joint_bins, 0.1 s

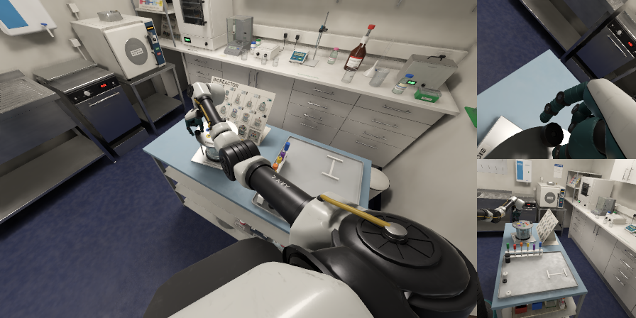R joints 61 -5 45 23 -80 -44, 683 -105 186, 0 0 -100, 66 75 0, 8, tips -2 30 125, 32 61 126, 7 45 69, -10 42 62, -22 41 56. Torso joints 449. Base. Head -25 50. Camera 64 -35 688, 58 -27 -77, -42 -91 0

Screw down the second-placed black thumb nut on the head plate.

128 128 128 128 128 128 0 131 130 128 126 125 127 128 128 128 128 128 128 128 128 128 128 128 128 128 128 128
